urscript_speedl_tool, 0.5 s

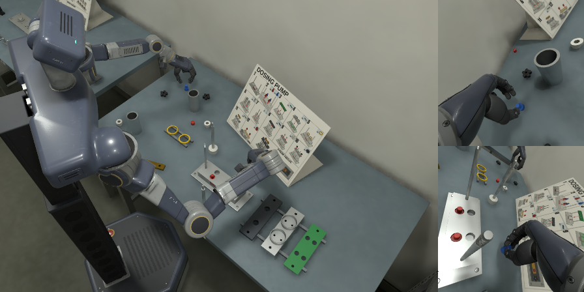R 128 1178 783, 1 100 0, -22 0 98, 4, tips 15 37 124, 24 55 125, 7 57 125, -10 41 59, -22 41 53. L -164 1192 1300, 1 100 -1, -99 0 -14, 28, tips 15 -26 125, 23 -68 126, 6 -69 126, -10 -40 66, -21 -39 60. Base. Camera 2123, 0 79 61, 100 0 0

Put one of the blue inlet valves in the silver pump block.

speedl(in_tool([0.188, 0.068, -0.077, 0.00, 0.00, 0.27]), a=5) # right
rq_move(255) # right
set_thumb([0.000, 0.004, -0.001]) # right
set_index([0.000, 0.000, 0.000]) # right
set_middle([0.000, -0.004, -0.001]) # right
set_ring([0.000, 0.002, -0.004]) # right
set_little([-0.001, 0.002, -0.003]) # right
speedl(in_tool([0.000, 0.000, 0.000, 0.00, 0.00, 0.00]), a=5) # left
rq_move(181) # left
set_thumb([0.000, 0.000, 0.000]) # left
set_index([0.000, 0.000, 0.000]) # left
set_middle([0.000, 0.000, 0.000]) # left
set_ring([0.000, 0.000, 0.000]) # left
set_little([0.000, 0.000, 0.000]) # left
set_base([0.000, 0.000, 0.000])
